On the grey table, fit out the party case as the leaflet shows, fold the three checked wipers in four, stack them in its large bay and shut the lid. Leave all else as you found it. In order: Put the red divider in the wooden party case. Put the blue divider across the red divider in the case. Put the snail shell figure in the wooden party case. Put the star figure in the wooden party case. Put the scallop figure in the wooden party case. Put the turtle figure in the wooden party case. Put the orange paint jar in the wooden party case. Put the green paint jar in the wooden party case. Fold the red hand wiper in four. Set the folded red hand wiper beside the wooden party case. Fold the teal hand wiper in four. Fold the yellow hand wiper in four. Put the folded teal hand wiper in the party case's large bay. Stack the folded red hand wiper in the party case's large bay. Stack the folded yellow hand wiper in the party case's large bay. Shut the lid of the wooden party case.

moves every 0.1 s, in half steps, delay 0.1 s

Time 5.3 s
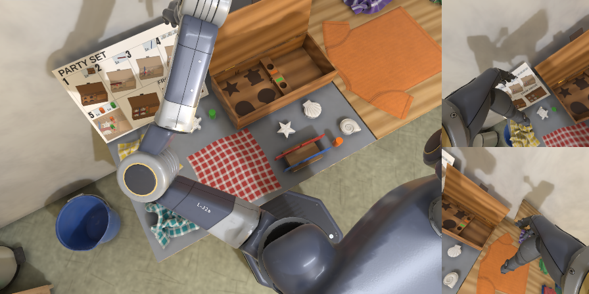C572 R608617388500600500453500588096t515488623i523605624m505606625r488566616l474578609e664628353 L483631360500600500547500412096t515512623i521394624m504394625r487393622l472396602e466622277

Rl504474456
Rr501499488
Rr501500498
R499502496t500501500i500498501r500500497l500501495
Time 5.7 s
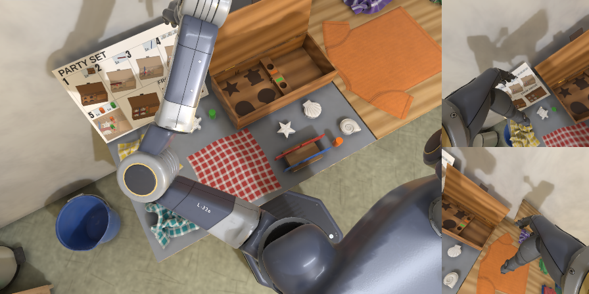C572 R608617388500600500453500588096t515488623i523606624m506606625r490540570l479538564e664628353 L483631360500600500547500412096t515512623i521394624m504394625r487393622l472396602e466622277

R493512485i500499501m500498500r500500498l501500498e512502492
R485526473t500504501i500496501m500496500r500500497l500501497e522502484
R476544459t500504501m500495500e536502474
R470558451t500509502m500498500e545494463
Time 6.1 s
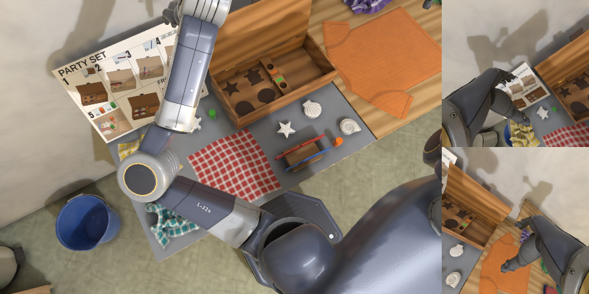C572 R605621385500600500453500588096t515490624i523600626m506603625r490540567l479539560e667629351 L483631360500600500547500412096t515512623i521394624m504394625r487393622l472396602e466622277

R468564445500502500500t500505501i501502499m500497500e547488458
R467566443t500505500i501498499m500495500e540484460
R467566443i501497498e524496476
R466564446t500503499i500495498m501495500e510508493
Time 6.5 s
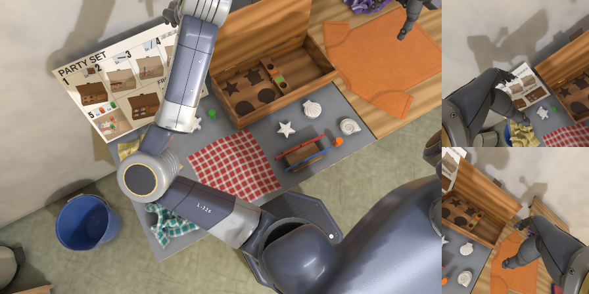C572 R598636374501600500453500589084t515498625i524596627m506598625r490540566l478539559e676626343 L483631360500600500547500412096t515512623i521394624m504394625r487393622l472396602e466622277

R467564448t500504500i500499499m501495500
R467564448t500505500i500495500m500491500
R468564445500502500500t500506500i500494500m500495500
R468564445t500505500m500495500
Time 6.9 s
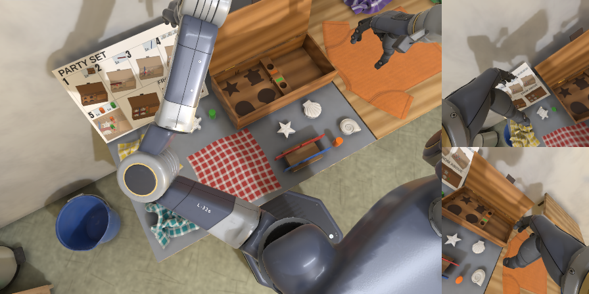C572 R590652361501600500454500589071t515504624i524589625m506590625r490540566l478539559e676629343 L483631360500600500547500412096t515512623i521394624m504394625r487393622l472396602e466622277

R466564446t500505500i500495500m500495500
R466564446t500505500i500494500m500491500e471494526
R468564445t500505500m500495500
R468564445t500508500i500495500m500495500
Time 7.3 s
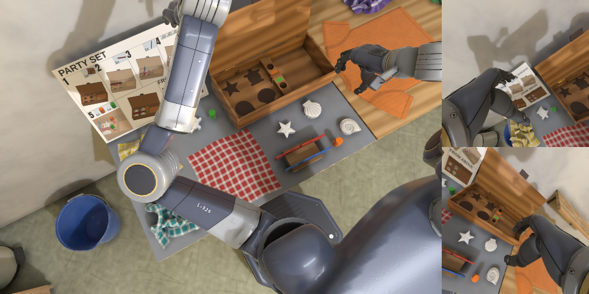C572 R584665351501600500454500589059t515509624i524583625m506583625r490540566l478539559e671629347 L483631360500600500547500412096t515512623i521394624m504394625r487393622l472396602e466622277

R466564446500502500500t500505500i500495500m500495500
R466564446t500507500i500495500m500495500
R468564445t500504500i500495500m500495500
R468564445t500507500i500495500m500495500
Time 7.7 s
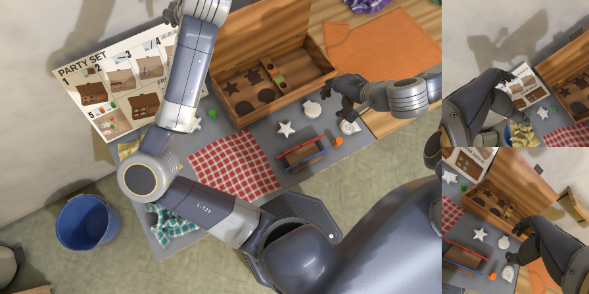C572 R576679340501600500455500589046t515516624i524577625m506577625r490540566l478539559e657628357 L483631360500600500547500412096t515512623i521394624m504394625r487393622l472396602e466622277

R470566451501502502500t500503500i500495500m500495500
R473570456t500504500i500495500m500495500e395530525
R483576468t500504500i500495500m500495500e423536516
R491580480t500504500i500496500m500496500e452544507 Le501502502
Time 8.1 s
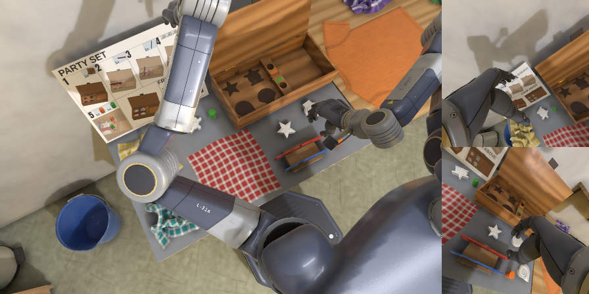C572 R570694330500600501455499590034t515521624i524571625m506571625r490540566l478539559e633632365 L483631360500600500547500412096t515512623i521394624m504394625r487393622l472396602e466622277

R496578489t500504500e473544500
R500568494t500505499i500497500m500497499e481536500
R501552497t500502500i500499500m500499500
R501536497i500501500
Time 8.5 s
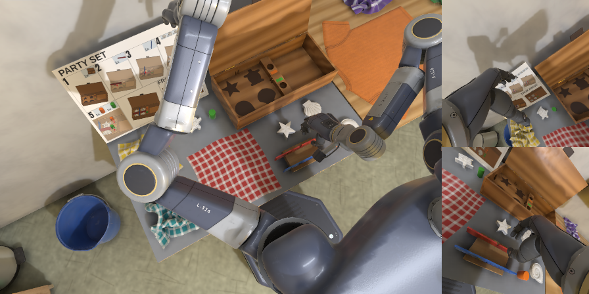C572 R569710328500600500456500590025t515527624i524566625m506567625r490540566l478539559e624641366 L483631360500600500547500412096t515512623i521394624m504394625r487393622l472396602e466622277

R501518497i500501500
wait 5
R501498497
hold
R501498497
hold
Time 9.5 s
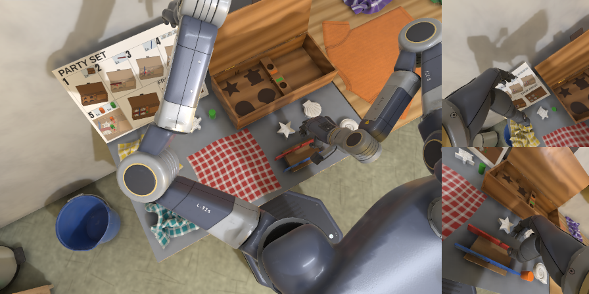C572 R569714328500600500456500590026t515526624i524567625m506567625r490540566l478539559e623644366 L483631360500600500547500412096t515512623i521394624m504394625r487393622l472396602e466622277

hold
R501506497
R501512497t500501500
R501520497i500499500
R502526499i500499500
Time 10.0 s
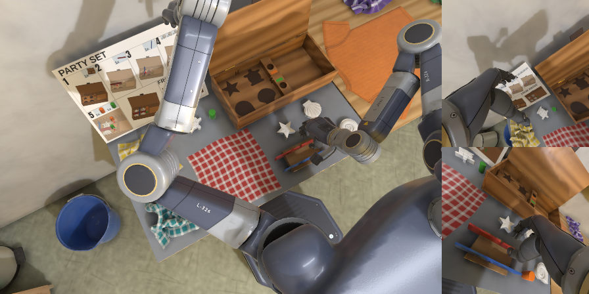C572 R569716328500600500456500590025t515527624i524567625m506567625r490540566l478539559e623645366 L483631360500600500547500412096t515512623i521394624m504394625r487393622l472396602e466622277

R502528499t500505499i500498500m500497499r500501499e497508499
R502528499t500501500i501500500m500499500r500501500
R499526498t500505499i500498499m500498499r500500499
R499522498t500499500i500499500m500500501r500500501
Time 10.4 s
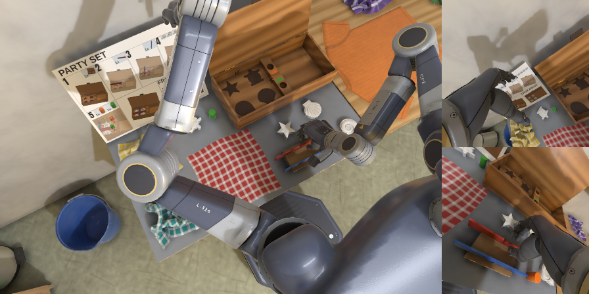C572 R569722328500600500456500590021t515529624i524566625m506566625r490541565l478539559e622648365 L483631360500600500547500412096t515512623i521394624m504394625r487393622l472396602e466622277

R502516499
R502510499
R501506497
hold
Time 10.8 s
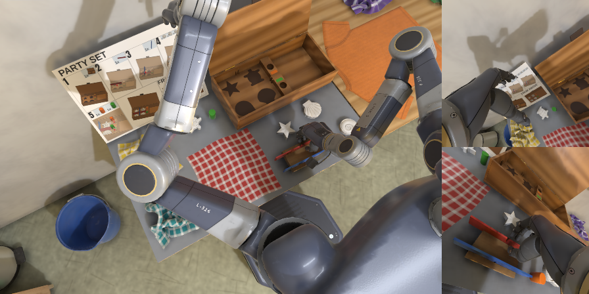C572 R569725328500600500456500590021t515529624i524565625m506565626r490540566l478539559e622651365 L483631360500600500547500412096t515512623i521394624m504394625r487393622l472396602e466622277

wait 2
Rt500504500i500495500m500494499
hold
Ri500495500m500494500
Rt500503500i500495500m500495500
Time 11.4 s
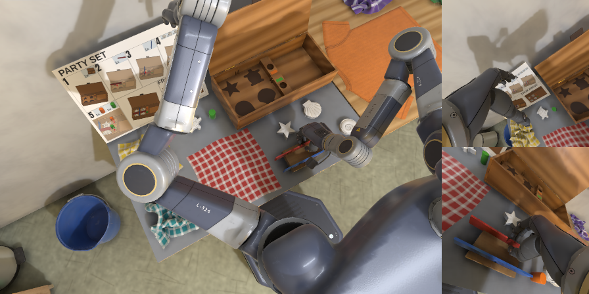C572 R569725328500600500456500590015t515531624i524561625m506561625r490540566l478539559e622651365 L483631360500600500547500412096t515512623i521394624m504394625r487393622l472396602e466622277

Rt500503500i500495500m500495500
Rt500503500i500495500m500495500
Rt500503500i500495500m500495500
Rt499503500i500495500m500495500
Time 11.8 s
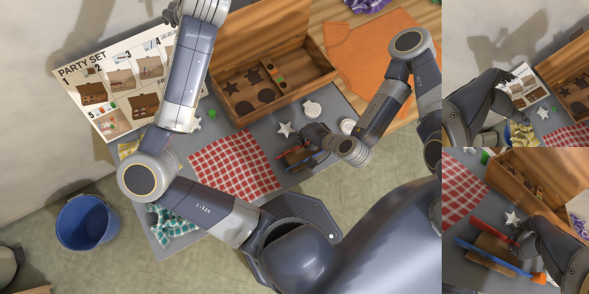C572 R569725328500600500456500590005t516535624i524556626m506555625r490540566l478539559e622651365 L483631360500600500547500412096t515512623i521394624m504394625r487393622l472396602e466622277

Rt499504501m500499500
Rt500505498i499497498m500497498
Rt502516493i498493496m499493495r500500497l501500498
Rt503525488i496488494m499488493
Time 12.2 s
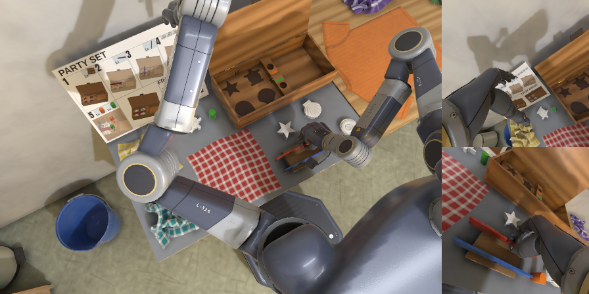C572 R569725328500600500456500590001t515536625i524552626m507553626r490540566l478539559e622651365 L483631360500600500547500412096t515512623i521394624m504394625r487393622l472396602e466622277

Rt504526488m499488493r500500497l501500497
Ri497487495r500500497
Rm496488494l501500498
Rr500500497l500500498
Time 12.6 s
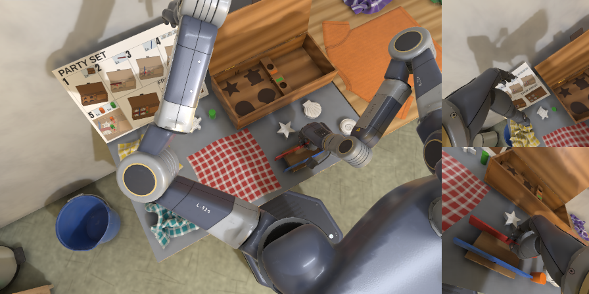C572 R569725328500600500456500590000t516538623i523552625m509551624r490540562l479539556e622651365 L483631360500600500547500412096t515512623i521394624m504394625r487393622l472396602e466622277

Ri496488494r500500497l500500498
hold
Rr500501497l500501498
hold
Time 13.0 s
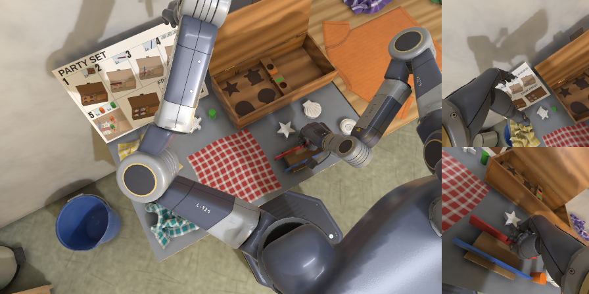C572 R569725328500600500456500590000t516538624i524551625m502551625r491540559l479539554e622651365 L483631360500600500547500412096t515512623i521394624m504394625r487393622l472396602e466622277

hold
R502490499t502525488r499501499l500501499
R502482499
R501478497
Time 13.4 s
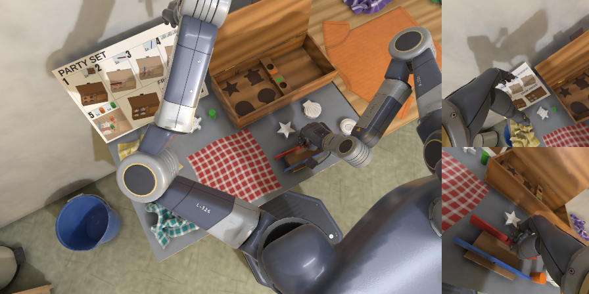C572 R569725328500600500456500590000t516538623i524551625m502551624r490541557l479541552e622650365 L483631360500600500547500412096t515512623i521394624m504394625r487393622l472396602e466622277

R499478498t501525489i496487494m503488493r500501499l500501499e502482506
R499480498
R501478497
R501470497m497491495r500501500
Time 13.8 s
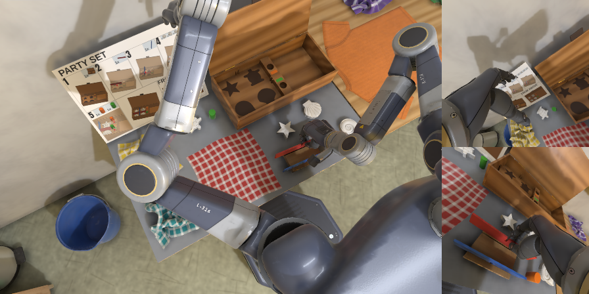C572 R569720328500600500456500590000t516538623i524552625m508551625r490542556l478542551e622648365 L483631360500600500547500412096t515512623i521394624m504394625r487393622l472396602e466622277

R500460500
R500442500e509464503
R498426501m500489494e512452505
R492426507e519454500 Le501502502
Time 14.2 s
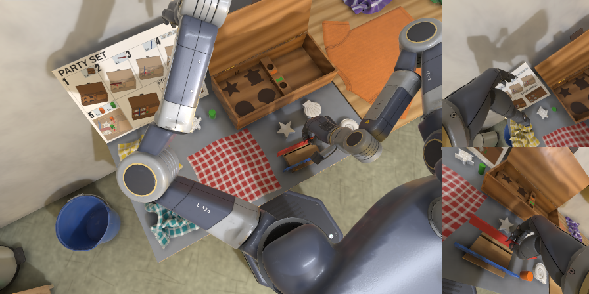C572 R569711328500600500456500590000t515538623i523552625m504551625r490543556l478542551e624643366 L483631360500600500547500412096t515512623i521394624m504394625r487393622l472396602e466622277

R486438515e525460498 Le501502502
R476456529
R465472543500498500500
R456486554
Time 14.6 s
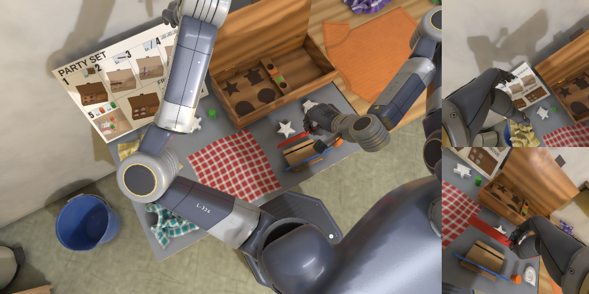C572 R566698332500600500456500590000t515538623i523551625m507551625r490543556l478542551e627634366 L483631360500600500547500412096t515512623i521394624m504394625r487393622l472396602e466622277

R450496560500498500500e512490498
R447498563e502492499
R449498563e498496501
R448500561501498502500e496502501
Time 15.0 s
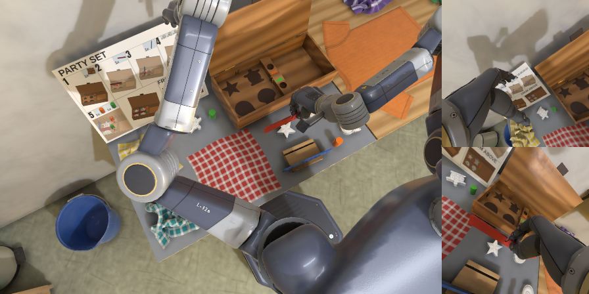C572 R555696345501600500454500589000t515538623i524551625m507551625r490543556l478542551e630632365 L483631360500600500547500412096t515512623i521394624m504394625r487393622l472396602e466622277

R448500561e485502500
R449498563501498502500e479502500
R449498563e477504501
R450500560500498500500e475506502
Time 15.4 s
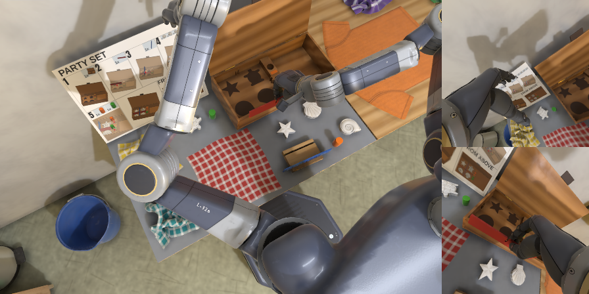C572 R543696359500600500453500588000t515538623i524551625m507551625r490543556l478542551e628632366 L483631360500600500547500412096t515512623i521394624m504394625r487393622l472396602e466622277

R448500561e469510502
R451502562e469512502
R454508561e466514500
R465518549e470516499
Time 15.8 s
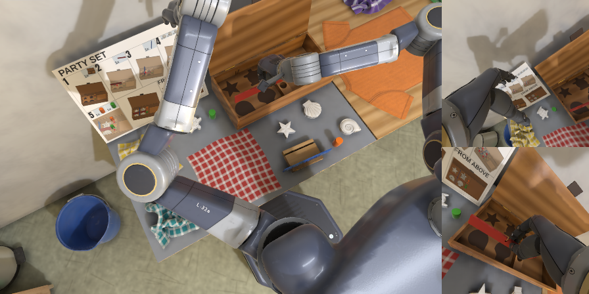C572 R532697372501600499452501588000t515538623i524551625m507551625r490543556l478542551e621634366 L483631360500600500547500412096t515512623i521394624m504394625r487393622l472396602e466622277

R477530534e481522500
R489530518e487518500
R499526504
R503516497
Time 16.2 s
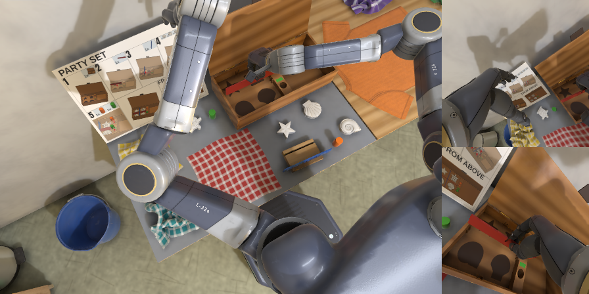C572 R526702381501600500452501588000t515538623i524551625m507551625r490543556l478542551e617637366 L483631360500600500547500412096t515512623i521394624m504394625r487393622l472396602e466622277

R501504497501498502500
hold
hold
R503500497505500503500
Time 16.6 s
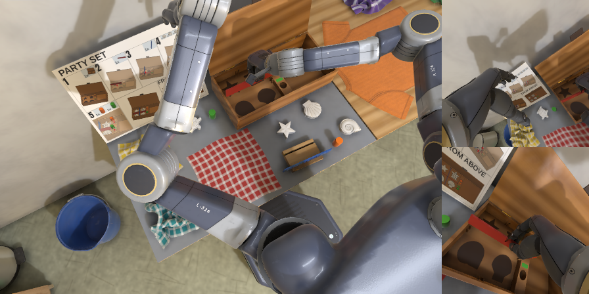C572 R526704381500600500452500587000t515538623i524551625m507551625r490543556l478542551e617638366 L483631360500600500547500412096t515512623i521394624m504394625r487393622l472396602e466622277

R503502497508500504500
R505504496509500503500
R506506498509498503500t502525489i497488495m498488493
R504504499508498506500
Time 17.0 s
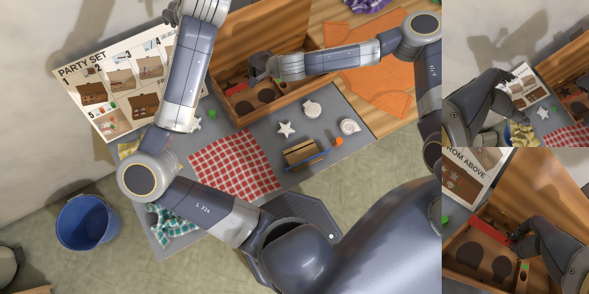C572 R526705381498600505452495587000t515538623i524551625m507551625r490543556l478542551e618639366 L483631360500600500547500412096t515512623i521394624m504394625r487393622l472396602e466622277

R504504499508500506500
R503506497505500503500
R501508497
R500512500
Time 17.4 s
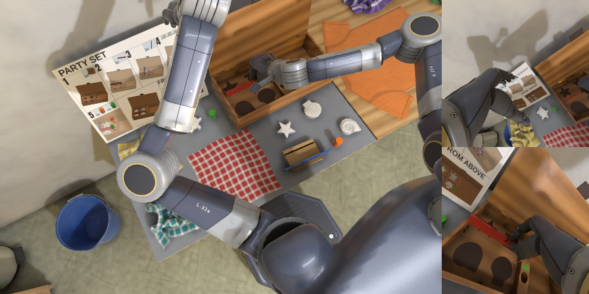C572 R527706381495599510451489587000t516538623i524551625m508551625r490543556l478542551e619640366 L483631360500600500547500412096t515512623i521394624m504394625r487393622l472396602e466622277

R501518497
R501518497
R501514497e496506499
R501510497e494498500
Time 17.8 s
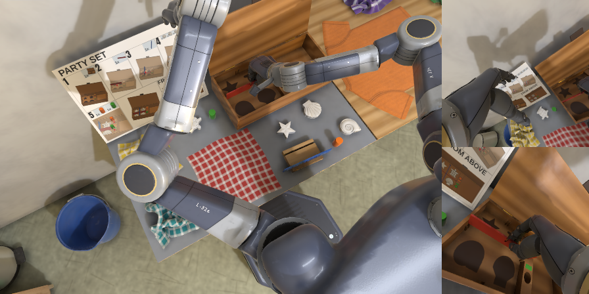C572 R527710381495599510451489586000t516538623i524551625m508551625r490543556l478542551e619643366 L483631360500600500547500412096t515512623i521394624m504394625r487393622l472396602e466622277

R501506497e496504499
R500502500e496504499
hold
hold
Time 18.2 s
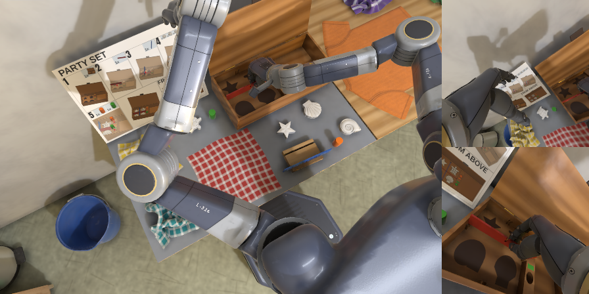C572 R526712381495599510451489586000t516538623i524551625m508551625r490543556l478542551e618643366 L483631360500600500547500412096t515512623i521394624m504394625r487393622l472396602e466622277

hold
R501500497
R501504497
R504506499
R502504499
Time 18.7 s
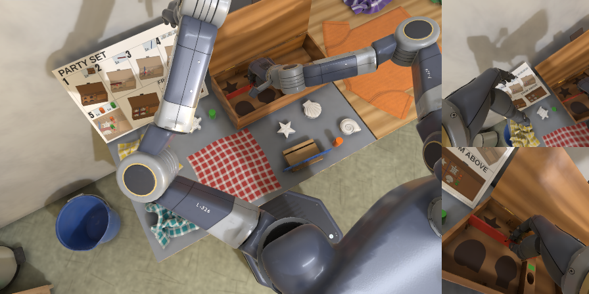C572 R526712381495599510451489586000t516538623i524551625m508551625r490543556l478542551e618643366 L483631360500600500547500412096t515512623i521394624m504394625r487393622l472396602e466622277

R502504499
R501504497
R502504499t502525489i497489495m496487493
R502504499
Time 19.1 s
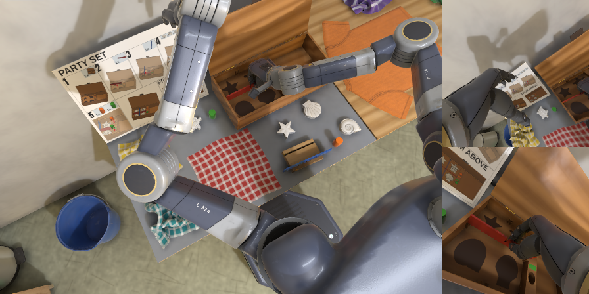C572 R527714381495599510451489586000t516538623i524551625m509551625r490543556l478542551e618644366 L483631360500600500547500412096t515512623i521394624m504394625r487393622l472396602e466622277

hold
R501500497
hold
hold
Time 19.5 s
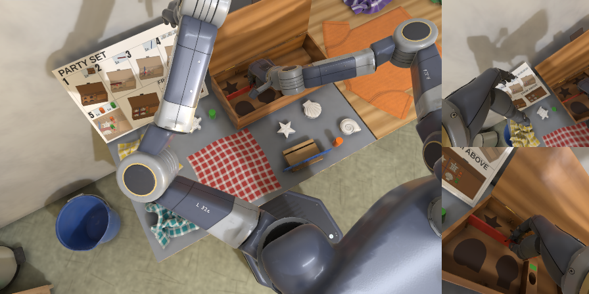C572 R527714381495599510451489586000t516538623i524551625m509551625r490543556l478542551e618645365 L483631360500600500547500412096t515512623i521394624m504394625r487393622l472396602e466622277

R501504497
R501508497
R501508497
R501508497
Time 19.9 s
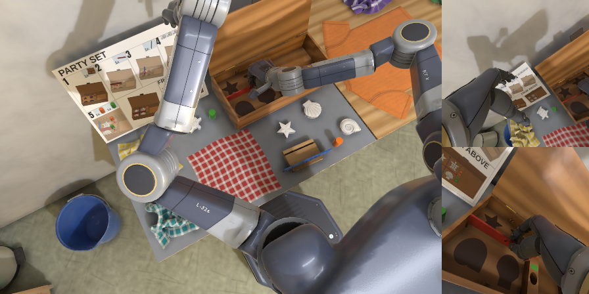C572 R527715381495599510451489586000t516538623i524551625m509551625r490543556l478542551e618645365 L483631360500600500547500412096t515512623i521394624m504394625r487393622l472396602e466622277

R501508497
R501508497
R501508497t502525489i497490496m496486492
R501508497
